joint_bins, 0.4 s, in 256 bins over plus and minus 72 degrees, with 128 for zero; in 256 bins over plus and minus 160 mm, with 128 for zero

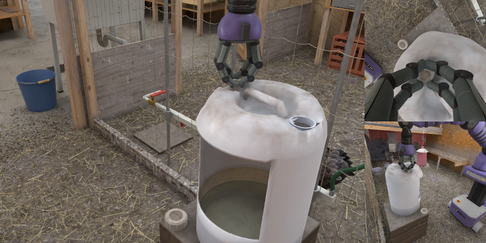R joints 0 61 -35 49 31 77 9, 702 -154 763, 0 0 -100, 81 -59 0, 0, tips 19 -4 145, 18 6 145, -18 10 145, -18 -11 145. Torso joints 355. Camera 123 -613 1057, 59 65 -49, 74 -67 0

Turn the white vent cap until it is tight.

125 130 119 128 137 130 195 0 128 131 126 128 125 125 128 125 125 128 131 125 128
